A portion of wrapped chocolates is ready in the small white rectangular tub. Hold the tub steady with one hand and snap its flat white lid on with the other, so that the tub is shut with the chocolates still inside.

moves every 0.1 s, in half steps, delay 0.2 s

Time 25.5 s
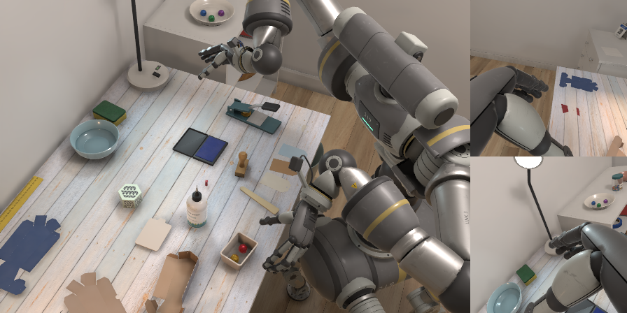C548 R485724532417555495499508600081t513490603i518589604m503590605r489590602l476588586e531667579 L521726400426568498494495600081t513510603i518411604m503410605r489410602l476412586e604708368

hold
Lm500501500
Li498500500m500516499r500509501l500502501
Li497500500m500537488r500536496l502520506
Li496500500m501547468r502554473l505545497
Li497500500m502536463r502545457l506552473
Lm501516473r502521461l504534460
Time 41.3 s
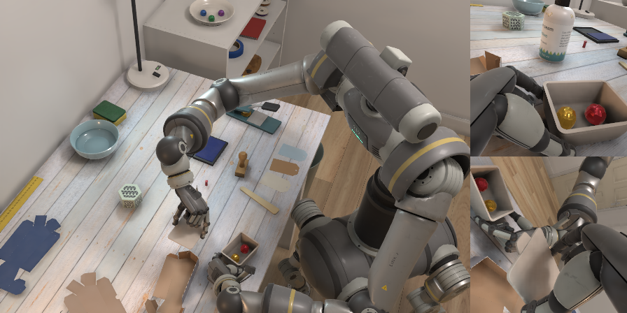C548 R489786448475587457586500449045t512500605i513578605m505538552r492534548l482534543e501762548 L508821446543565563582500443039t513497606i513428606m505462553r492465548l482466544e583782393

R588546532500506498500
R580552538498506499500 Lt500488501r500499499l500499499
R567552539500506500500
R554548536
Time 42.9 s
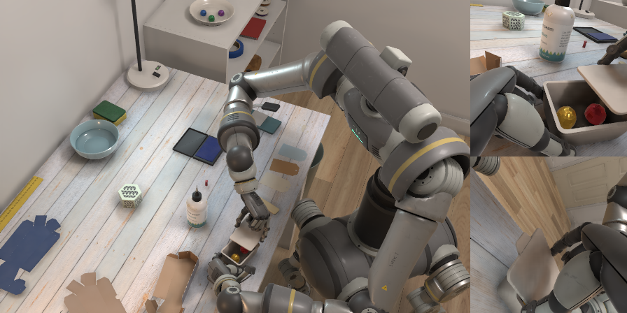C548 R520808462471587459582500443045t512500605i513578605m505538552r492534548l482534543e515773569 L508821446543565563582500443040t513497606i513428606m505462553r492465547l482465543e583782393

R484506475498508500500
R481506472499508502500
R483506473500508502500
R486506479500506500500
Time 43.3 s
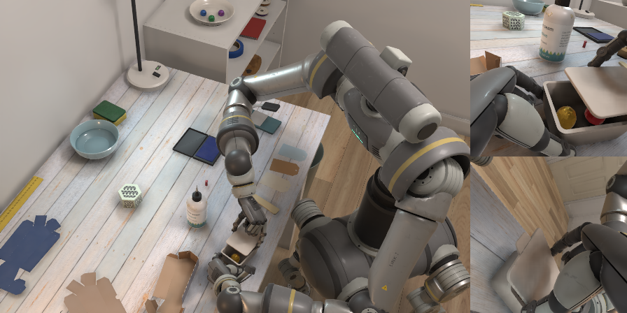C548 R516809457468586460579500438045t512500605i513578605m505538552r492534548l482534543e515775565 L508821446543565563582500443040t513497606i513428606m505462553r492465547l482465543e583782393

R490506486
R494506491
R497506495
R498504499
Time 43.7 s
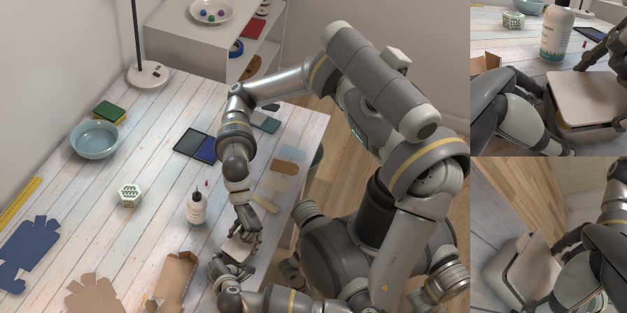C548 R514810454467586460577500436045t512500605i513578605m505538552r492534548l482534543e514777561 L508821446543565563582500443040t513497606i513428606m505462553r492465547l482465543e583782393

R500506500
R500506500
R500506500
R498506500t501515500i500485500r500501500
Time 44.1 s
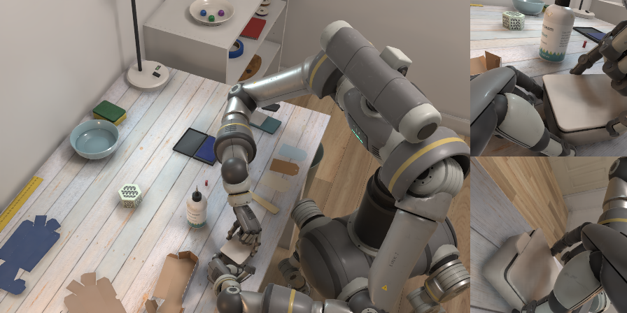C548 R514811454467586460577500436045t512500605i513578605m505538552r492534548l482534543e514777561 L508821446543565563582500443040t513497606i513428606m505462553r492465547l482465543e583782393

Rt500505501i500495501
R500500500t500499500i501500500r500499500
Ri501500500r500499500
Rt500499500i500501500
Rt500499500
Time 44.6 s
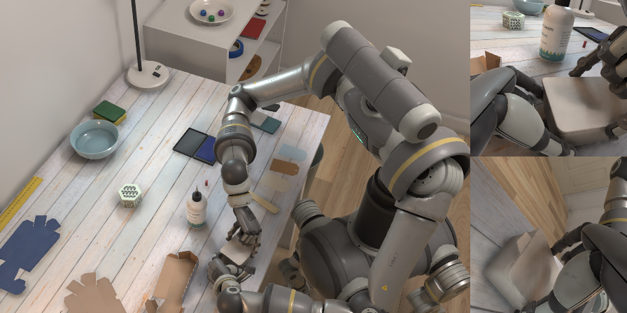C548 R514812454467586460577500436048t512498604i513580605m505538552r492534548l482534543e515778561 L508821446543565563582500443039t512497606i513428606m505462553r492465547l482465543e583782393

Rt500497500i500503500 Lt501489501r499499500
Rt500496500i500505500m500499503r500500502l500500501
Ri500504500m500499506r500500503l501498502
Rm500499507r500499503l500499504
Rm500500506r500501504
Rm500500504r500500504l500500503
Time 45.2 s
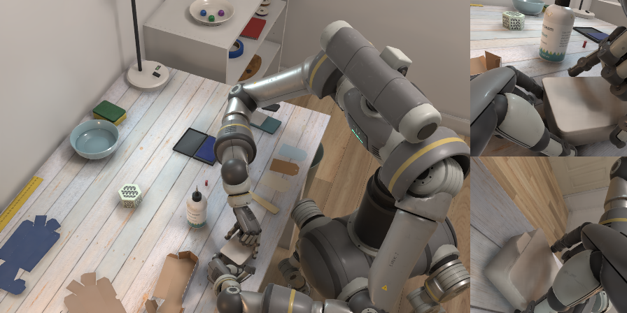C548 R514812454467586460577500436055t512494604i512585605m505537558r492533551l482533546e515778561 L508821446543565563582500443040t513498606i513428606m505462553r491464547l481465543e583782393

Rt501500500
hold
Rm500500501r499500501l500500502
hold
R500492500r500500501
R500484500t500502500i500499500
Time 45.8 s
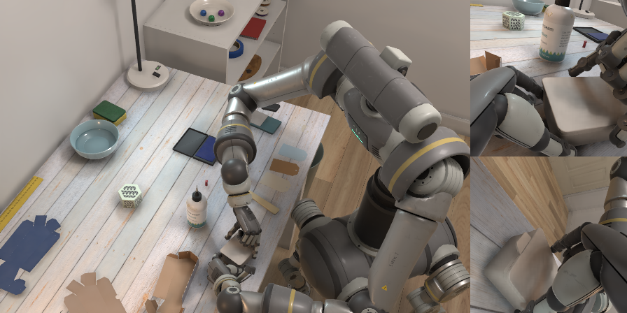C548 R514812454467586460577500436055t513494604i512585605m505537562r491533555l482533550e515778561 L508821446543565563582500443040t513498606i513428606m505462553r491464547l481465543e583782393

R500484500t500505500i500495500
R500488500t500508500i500492500
R500494500502500500500t500510500i500490500
R500496500t500511500i500490500
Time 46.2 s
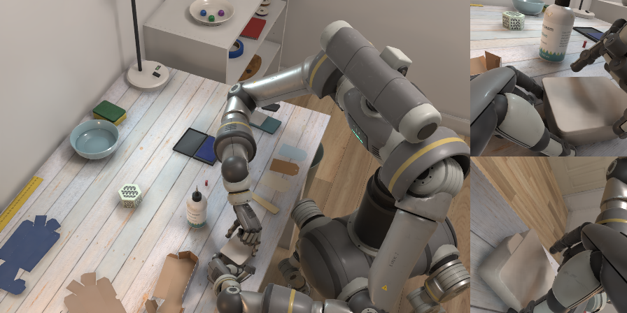C548 R514808454467586461577500436045t513500605i513578605m505537562r492533555l482533550e514777561 L508821446543565563582500443040t513498606i513428606m505462553r491464547l481465543e583782393

Rt500511500i500490500
Rt500502500i500497500
R500502500t500508500i501492500m500500498r500501499l500500499
Rt500499500i500498500m499500500r500501500l501500500
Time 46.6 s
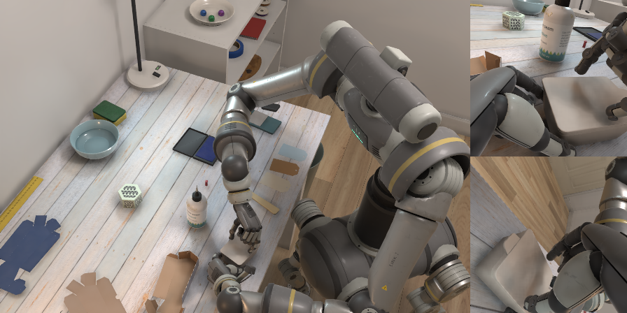C548 R514808454467586461577500436030t513510605i513569605m505537562r492533555l482533550e514776561 L508821446543565563582500443040t513498606i513428606m505462553r491464547l481465543e583782393

R500502500t500502500i500497500m500500501
R500504500t500502500i500496500m500500501
R500506500t501510499i501489499m500500498r500500498l500500498
R500506500t500501500i500501500m501500500r500499500l499500500
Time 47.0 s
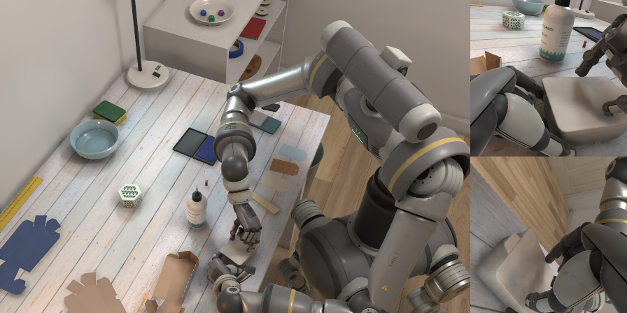C548 R514809454467586461577500436026t513512605i513565605m505537562r492534555l483533550e514777561 L508821446543565563582500443040t513498606i513428606m505462553r491464547l481465543e583782393

R500506500m500500501
R500508500m500500501l500500501
R500512500
R498518500t500498500i500504500
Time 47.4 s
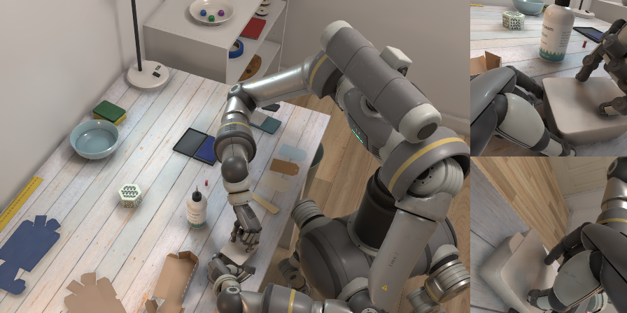C548 R514810454467586461577500436023t512515605i513563605m505536562r492533555l482533550e514777561 L508821446543565563582500443040t512498606i513428606m505462553r491464547l481465543e583782393

R498522500i500504500
R498526500t501498500i500505500
R498526500t502498500
R496528499i501506501
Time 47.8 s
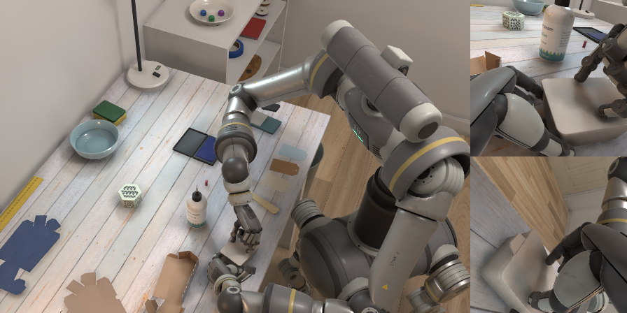C548 R514810454467586460577500436024t510513604i512563604m505536562r492533555l482533550e515777561 L508820446543565563582500443040t512497606i513428606m505462553r491464547l481465543e583782393

Rt504498501i502507502
hold
Rt505499501i502508502
Ri502509502 L498500500
R496524499t506498500i503510501 Lt501492501i501511500
R498504500502500500500i503511501 Lt500497500i500504500
R500478500t506498501e490488502 L498498500t501500500i500499500
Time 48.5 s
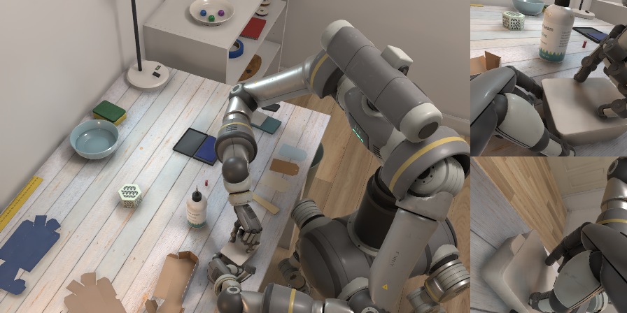C548 R514810454467585459577499436023t511513604i512562605m505536562r492533555l482533550e515778561 L508821446543565563582500443040t512498606i513428606m505462553r491464547l481465543e583782393

R502452500500500502500t505498501i502509501e484478500 Lt499500500
R502432501t500501500i499498500e482474500 Lt500501500i500499500
R506424507t497501500i498494500e482472500 Lt500501500i500499500
R506418509i498493499e479468499 Lt500502500i500497500
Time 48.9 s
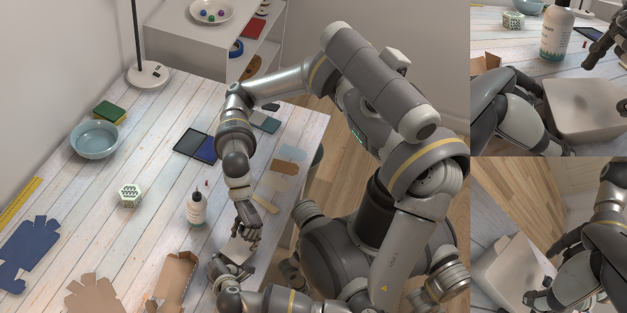C548 R515801454467585459577500436031t516511605i514573606m505536562r492533555l482533550e512774561 L508820446543565563582500443043t512500606i513426606m505462553r491464547l481465543e583782393

R509422510e479468499 L496494493t501506499i500491500m500501503r500501502l500501502
R511436512t499501500 L491484488t501509498i500486498m500500505r500501503l500501503
R509454512i500499500 L488466484m500500505r500502506l501502504
R506468509 L490446486m500500505l501501504
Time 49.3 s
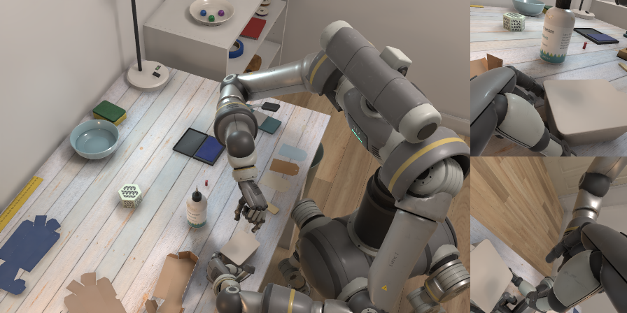C548 R517785456467585460577500436026t513512605i512566605m505536562r492533555l482533550e508768561 L507818445543565563582500443053t512505605i513417605m505463555r491465548l481466544e582781392

R505484505 L493426489m500501504r500500503
L497416495t500501500m500501504r500500502l500500502
L497420497t500501500e494468477
L498434499r500500502l500500501
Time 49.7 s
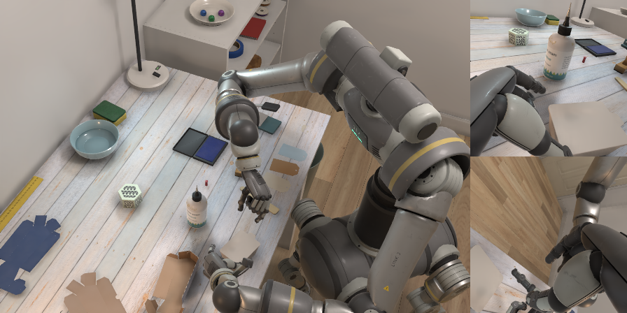C548 R518780457467585460577500436025t513513605i512565605m505536562r492533555l482533550e507766561 L505803443543565563582500443060t512510604i513411604m505463561r491466553l482467548e581776388

L500450498l501500501
L500464498r500500501
L500482498
hold
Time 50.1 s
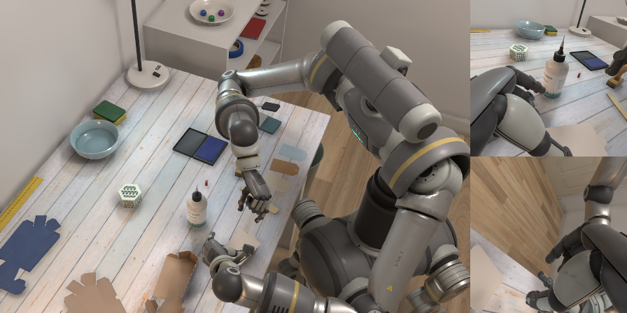C548 R518780457467585460577500436025t513513605i512565605m505536562r492533555l482533550e507766562 L505791442543565563582500443060t512510603i513411604m505464562r491466555l482467549e580771385

hold
hold
hold
hold
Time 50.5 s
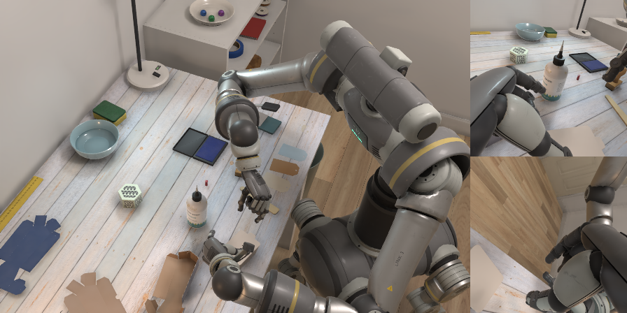C548 R518780457467585460577500436025t513513605i512565605m505536562r492533555l482533550e507766561 L505791442543565563582500443060t512510603i513411604m505464562r491466555l482467550e580771385

hold
hold
hold
hold
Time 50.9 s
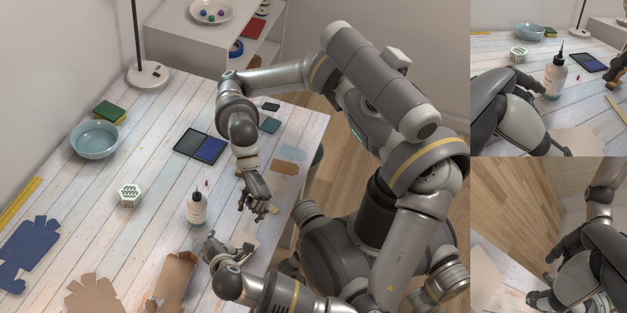C548 R518780457467585460577500436025t513513605i512565605m505536562r492533555l482533550e507766561 L505791442543565563582500443060t512510603i513411604m505464562r491466555l482467550e580771385

done
